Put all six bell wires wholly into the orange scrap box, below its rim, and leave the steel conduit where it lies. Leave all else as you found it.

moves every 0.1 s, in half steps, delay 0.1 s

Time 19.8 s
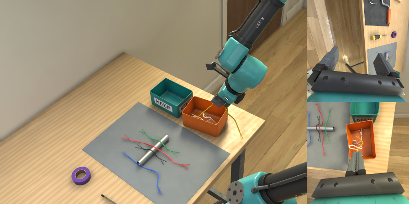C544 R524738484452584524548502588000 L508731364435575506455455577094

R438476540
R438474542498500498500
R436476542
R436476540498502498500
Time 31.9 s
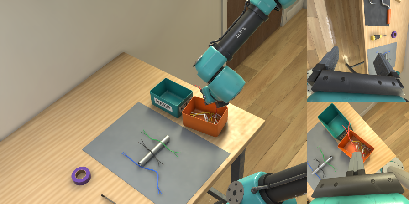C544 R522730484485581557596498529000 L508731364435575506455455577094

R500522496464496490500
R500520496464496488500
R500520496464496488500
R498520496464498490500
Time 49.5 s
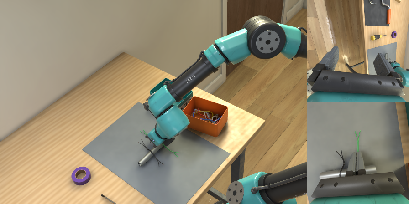C544 R468766474458582539568500573000 L508731364435575506455455577094

R506452502
R514450506502496500500
R530448512502494500500
R544450518502492502500
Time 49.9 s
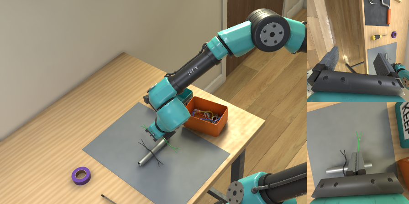C544 R469757474457582539567500574000 L508731364435575506455455577094

R552454524500492502500
R554462524500494500500
R534478516
hold
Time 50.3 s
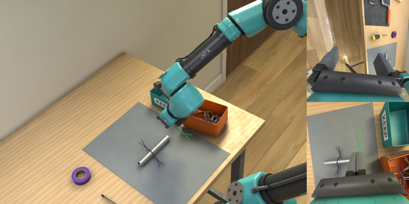C544 R480747479454581537563500578000 L508731364435575506455455577094

R500502500500500500500
hold
hold
hold
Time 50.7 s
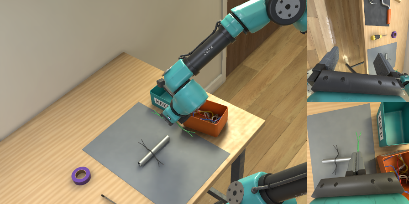C544 R481746480454581537563500578000 L508731364435575506455455577094

R520482526510494510500
R542464550520488522500
R552454560522484526500
R552458558522484526500
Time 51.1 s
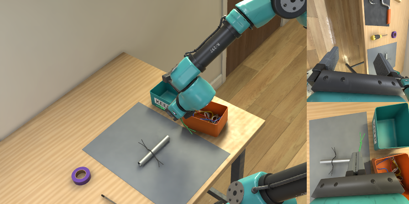C544 R486742485446574540559500581000 L508731364435575506455455577094

R552464558524486526500
R550476550524488524500
R548506534514492516500
R546538518506496508500
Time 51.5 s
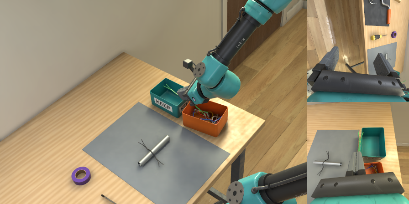C544 R497735497429555543550496587000 L508731364435575506455455577094

R542560508
R540564498
R536548490494502488500
R532526484488504478500
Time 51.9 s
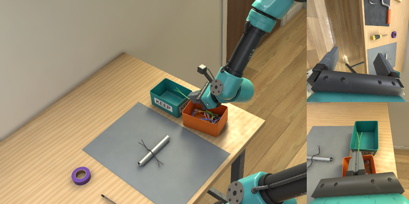C544 R506746500426552543548496588000 L508731364435575506455455577094

R528510480482506472500
R526504476480506468500
R526498476478506468500
R526498474478504468500
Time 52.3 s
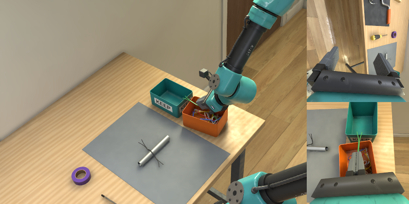C544 R513750495442572538551496586000 L508731364435575506455455577094

R526496474478504468500
R526496474478504468500
R524496476478504470500
R520502480478506470500
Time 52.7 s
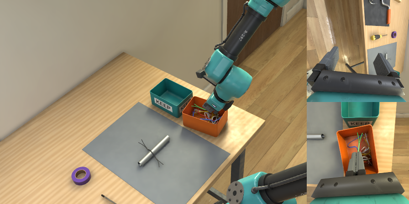C544 R519749489462588528553497585000 L508731364435575506455455577094

R508518482480506474500
R496534486486508482500
R486548498490510488500
R478554510494510494500
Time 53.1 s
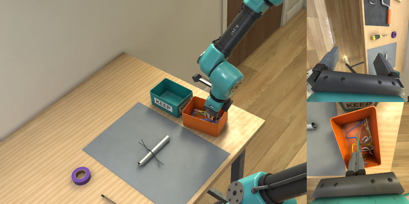C544 R521753486477596519557497582000 L508731364435575506455455577094

R478554518494510496500
R482548518494512498500
R490530514
hold
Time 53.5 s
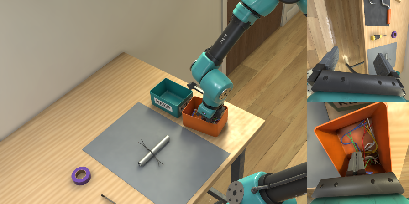C544 R516764489483597516563499577000 L508731364435575506455455577094

R500500500500500500500
hold
hold
R502498500500500500526
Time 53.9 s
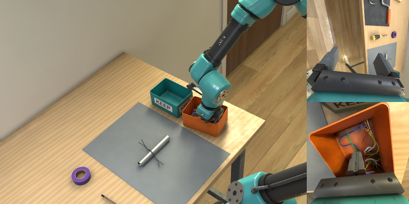C544 R516765490483597516564499577000 L508731364435575506455455577094

hold
R500500500
hold
hold
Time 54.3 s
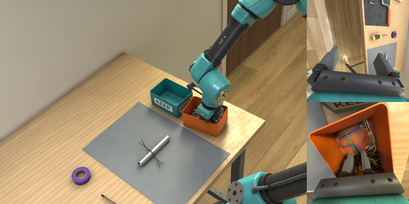C544 R516765490483597516564499577024 L508731364435575506455455577094

hold
hold
hold
hold
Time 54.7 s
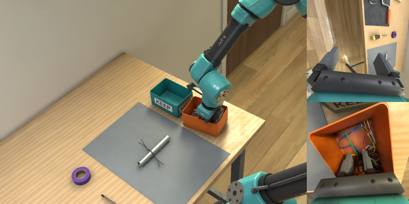C544 R516765490483597516564499577026 L508731364435575506455455577094

hold
hold
R500468500
R500438500
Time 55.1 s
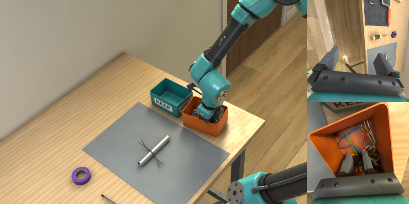C544 R516765490483597516564499577026 L508731364435575506455455577094

R498426500
R492432496
R468446488502502502500
R442466478506502506503
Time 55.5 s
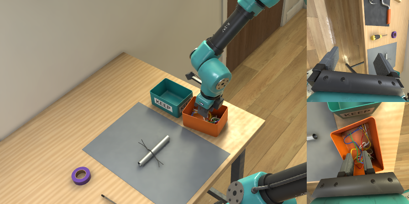C544 R515751489483597516564499577026 L508731364435575506455455577094

R422484468508504508500
R412498464508504508500
R408508464508504508500
R408512464506504510500
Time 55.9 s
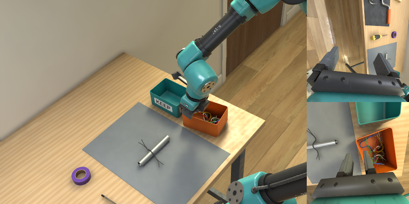C544 R500746483479595521566498575029 L508731364435575506455455577094

R408516464508504510500
R410518466508504510504
R410522464508504512500
R410524464508504512500
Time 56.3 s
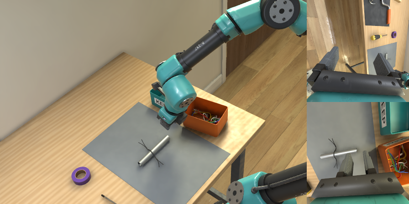C544 R481749475474593526569499573033 L508731364435575506455455577094

R410526464510504510500
R418524470508504510500
R450516480
R482506494
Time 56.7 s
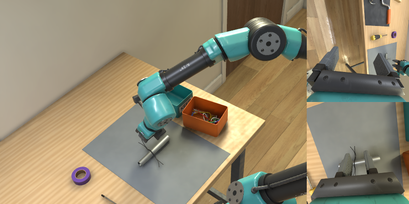C544 R462754467468589533571500570033 L508731364435575506455455577094

hold
hold
R500520500490500492497
R500538498480500482493
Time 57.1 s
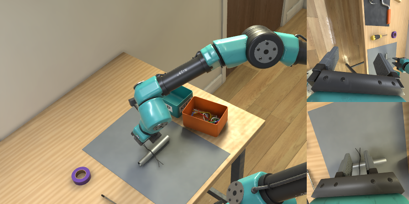C544 R460755466467588533571500570033 L508731364435575506455455577094

R498546498478500478500
R498540494478500478500
R500536498484500486500
R500528500492500494500
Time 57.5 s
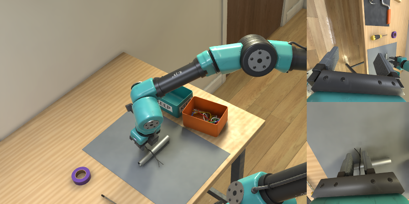C544 R459763465481596519571500570026 L508731364435575506455455577094

R500522500
R500520500
R500510500
hold
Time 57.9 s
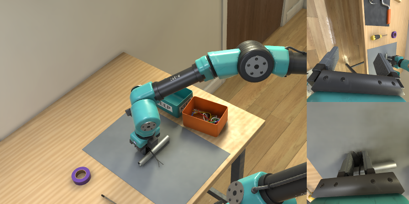C544 R459768465484597516571500570026 L508731364435575506455455577094

hold
R500502500500500500474
hold
hold
hold
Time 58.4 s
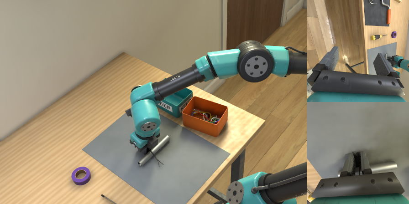C544 R459768465484597516571501570013 L508731364435575506455455577094

hold
hold
hold
hold
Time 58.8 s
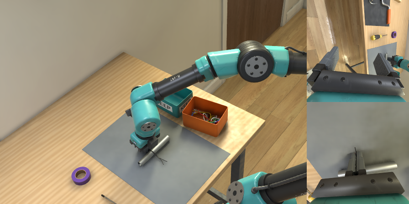C544 R459768465484597516571501570001 L508731364435575506455455577094

hold
hold
R500482500
R502460502502500500500
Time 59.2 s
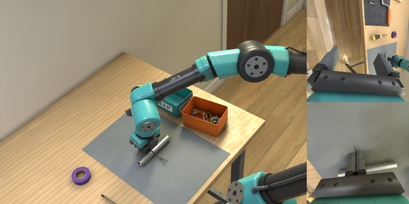C544 R459768465484597516571501570001 L508731364435575506455455577094

R508440506506502504500
R518438510510504508500
R534436520516506514500
R548438528518508516500
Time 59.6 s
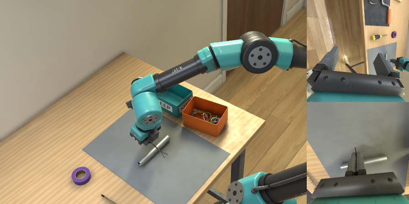C544 R461758467481596520572500569001 L508731364435575506455455577094

R558442530518508516500
R558454530516506512500
R536472520510504508500
R514490508
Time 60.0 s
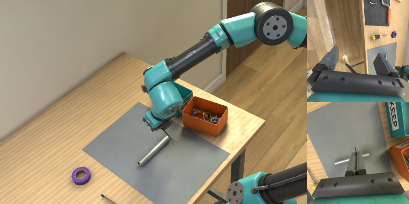C544 R473746473471590533576500565001 L508731364435575506455455577094

hold
hold
hold
R528488530510500506500
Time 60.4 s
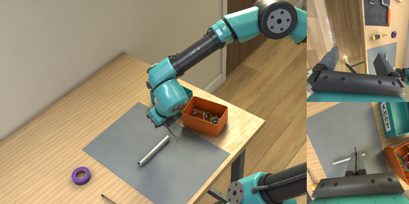C544 R475744474470589535576500565001 L508731364435575506455455577094

R558476560518498512500
R572468574520498516500
R570472572520498514500
R572470572520498514500
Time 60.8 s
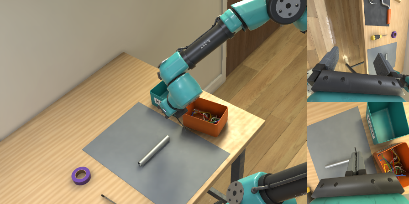C544 R484741485463582543576500565001 L508731364435575506455455577094

R570474570520498514500
R572486562520498514500
R570508548518500512500
R556536522512500508500
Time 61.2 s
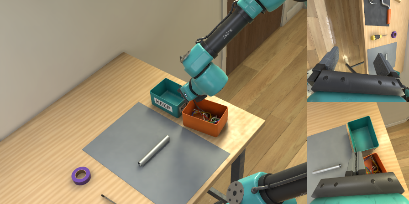C544 R500736500453571553574499567001 L508731364435575506455455577094

R540560496504500502500
R534568480498502496500
R532564476492502492500
R528546470484502486500
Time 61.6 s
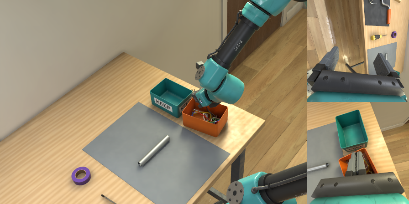C544 R510746501452567556575498567001 L508731364435575506455455577094

R520532470476502480500
R502528478470502476500
R486534488468500474500
R482536494468500476500
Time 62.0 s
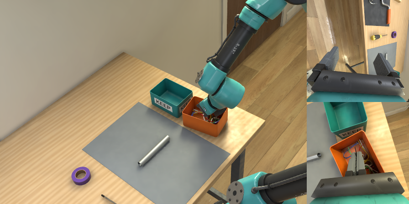C544 R514755495462581545575498566001 L508731364435575506455455577094

R484534498470502476500
R486536502468500476500
R488534502470500478500
R492520502482500486500
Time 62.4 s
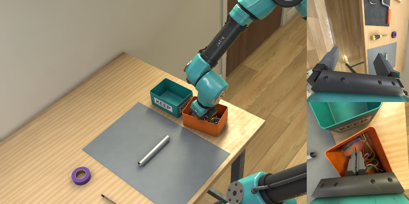C544 R510763494479595525575499566001 L508731364435575506455455577094

hold
R500500502498500500500
hold
hold
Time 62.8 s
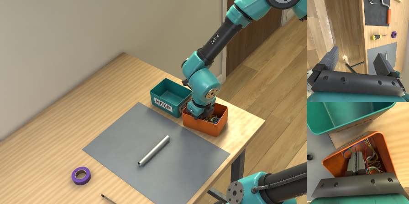C544 R509765494485597518575499566001 L508731364435575506455455577094

R500500500500500500525
hold
hold
hold
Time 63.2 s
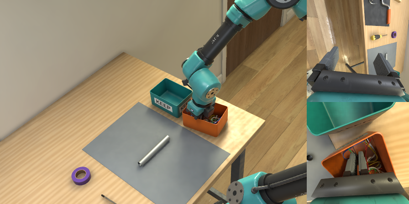C544 R509765494485597518576499566012 L508731364435575506455455577094

hold
hold
hold
hold
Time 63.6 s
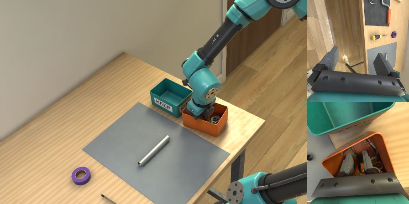C544 R509765494485597518576499566026 L508731364435575506455455577094

R500468500
R500434500
R502420500
R506426504500498500503
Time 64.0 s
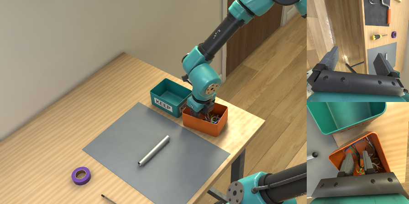C544 R509758494485597518576500566026 L508731364435575506455455577094

R526434524504494504500
R548446544508490510500
R564458556512488514500
R570466560512488514505
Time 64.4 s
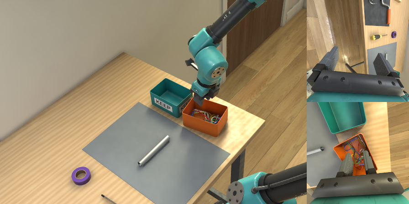C544 R515744499481596520573500569029 L508731364435575506455455577094

R574468564512486512500
R574468564512486512503
R574468564514486514500
R574468564514486514503
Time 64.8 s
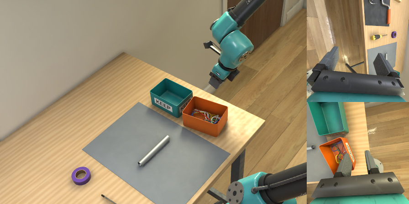C544 R531737513469591526565501576037 L508731364435575506455455577094

R572468562512486514500
R568470558512488512500
R542482536508492506500
R514494512
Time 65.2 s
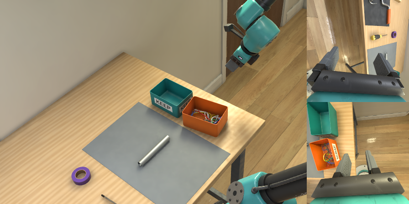C544 R546730527456585530557500582040 L508731364435575506455455577094

R500500500500500500500
hold
hold
hold
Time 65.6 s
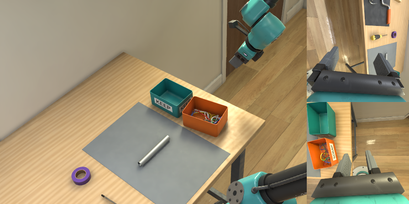C544 R548729528455584530555500583040 L508731364435575506455455577094

hold
hold
hold
hold
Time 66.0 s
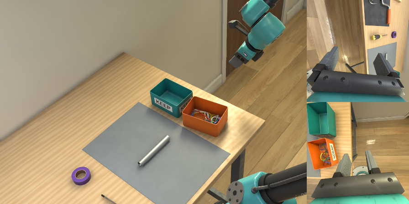C544 R548729528455584530556500583040 L508731364435575506455455577094

done
